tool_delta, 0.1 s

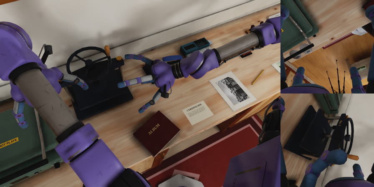R -24 664 436, -87 49 0, -26 -47 84, 195, tips 0 -117 176, 140 0 161, 0 122 173, 26 0 113. L -280 545 279, 0 100 1, 77 0 64, 195, tips 0 110 179, 110 0 179, 0 -110 179, -110 0 179. Camera 979, 0 86 51, 100 0 0

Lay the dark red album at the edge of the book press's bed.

R499500500t500500500i500500500m500499500r500500500 L500500500
